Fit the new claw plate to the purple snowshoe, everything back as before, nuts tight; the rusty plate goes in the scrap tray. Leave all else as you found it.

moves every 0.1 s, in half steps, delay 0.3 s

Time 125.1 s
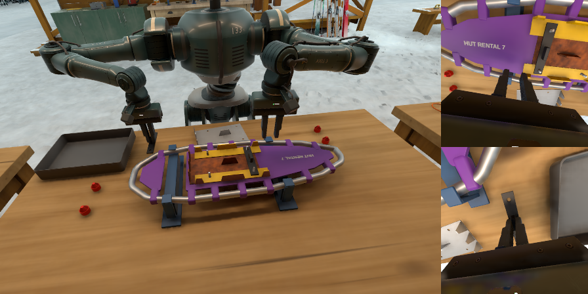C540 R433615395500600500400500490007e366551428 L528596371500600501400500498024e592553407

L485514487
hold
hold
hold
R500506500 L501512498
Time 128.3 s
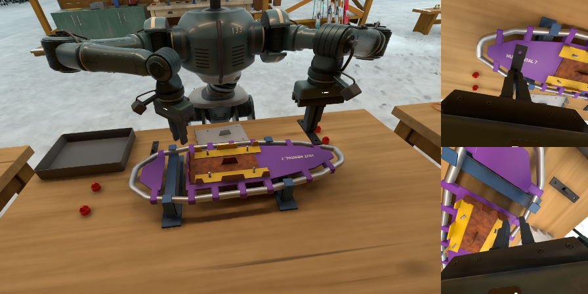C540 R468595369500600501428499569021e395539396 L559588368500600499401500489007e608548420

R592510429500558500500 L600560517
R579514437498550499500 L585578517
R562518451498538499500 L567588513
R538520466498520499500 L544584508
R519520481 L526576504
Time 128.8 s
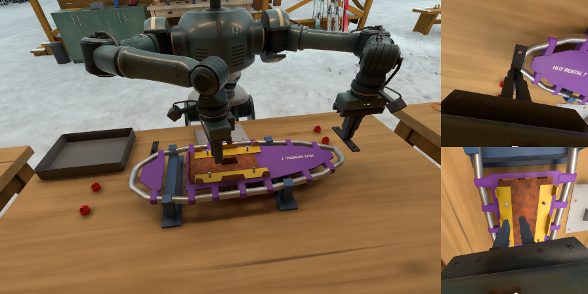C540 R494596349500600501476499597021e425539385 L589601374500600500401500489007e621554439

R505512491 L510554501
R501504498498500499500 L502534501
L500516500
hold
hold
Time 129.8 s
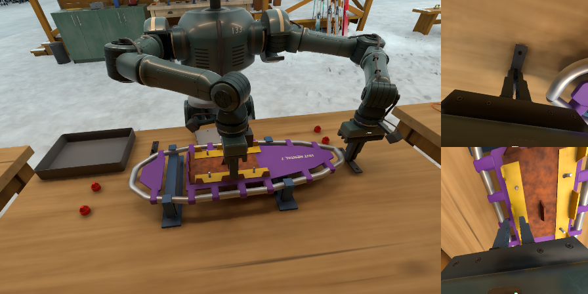C540 R502601343500600500489500599021e438542384 L598623375500600500401500489007e623560446

R500510500500502500479 L500500500499500502511
hold
hold
hold
hold
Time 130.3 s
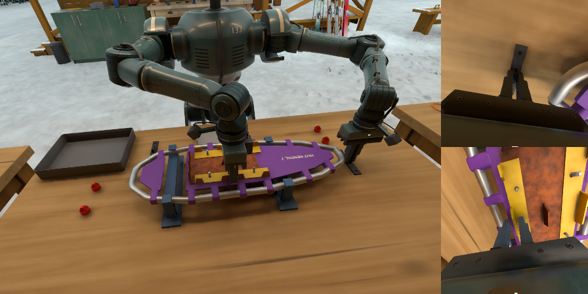C540 R502606343500600500490500600014e438545383 L598625375500600500401500489013e623561446

hold
R500486500 L500486500
R500468500 L500468500
R498450499 L497442501
R494440500500496500500 L489422501501506498503
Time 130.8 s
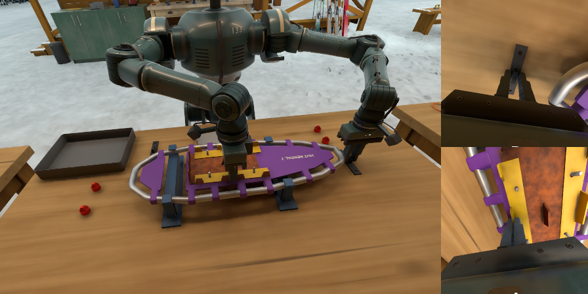C540 R502606343500600500490500600002e438545383 L598625375499600500401499489018e623561446

R469436498500482500500 L465412499501524498500e497472484
R440442496500468500500 L434414498500544500500
R410460492500450500500 L408430500500552500500
R390478490500436500500 L395450500500554500500
R382496489500432500500 L387466498500554500500
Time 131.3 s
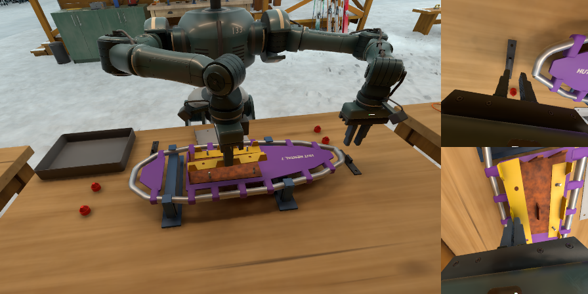C540 R497591343500600500481500598002e436538384 L592605375500600500400500502021e623556445

R381508491499430502500 L384476496502554501500
R383518492499430502500 L383484498502552501500e454490428
R385524491500430500500 L381490498500552500500e445486430
R386530489500430500500 L381496498500554500500
R388538489500430500500 L381500498500554500500
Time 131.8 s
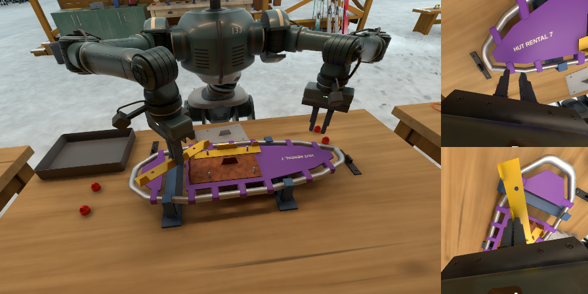C540 R466588341500600500427500569002e411538389 L562594375500600500414500552021e615553429

R392548491499430502500e440518537 L381504498499552502500
R397558492499434502500 L381510498499552502500
R408568494500452500500 L384514496500552500500
R418578493500470500500 L385518497500550500500
R443578494 L402520498499542502500
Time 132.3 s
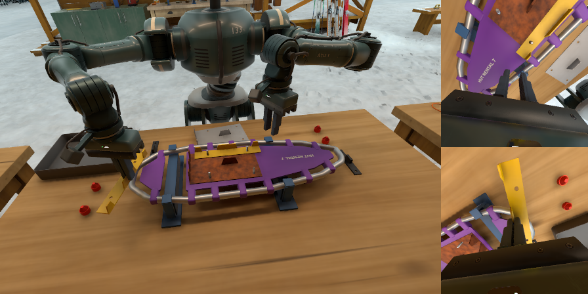C540 R435599339500600500400500509002e392544398 L528593374500600500451500587021e596551410

R467570498497496501500 L425520499499532502500e436502477
R485550500 L452520499
R494530500500500500500 L473516500500504500500
R500514500 L490510499
hold
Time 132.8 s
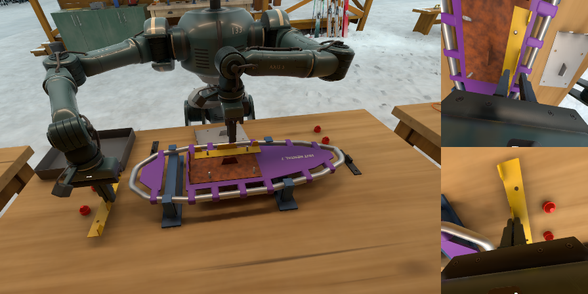C540 R418619338500600500401500490002e384552403 L501599374500600500488500599021e573553398

hold
hold
hold
R500506500 L500512500
R500514500 L500524500
R500514500 L500526500
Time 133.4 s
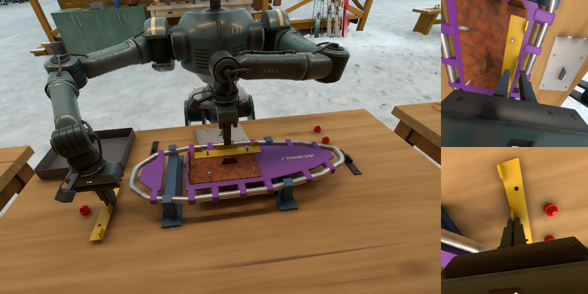C540 R418622338500600500401500490002e384554403 L499600374500600500489500599021e570554397

R500508500 L500520500
R500504500 L500514500
R500504500498500499512 L500508500499500502479
L500504500
hold
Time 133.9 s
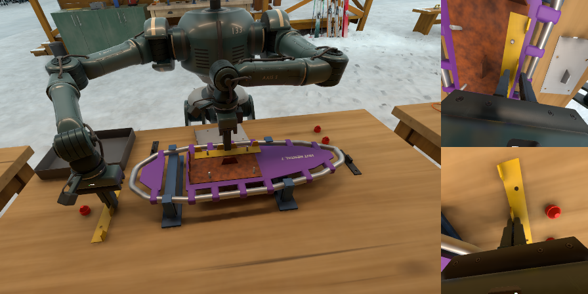C540 R418624337500600501401500490002e385555403 L499605374500600500489500599021e570556398

hold
hold
hold
hold
hold
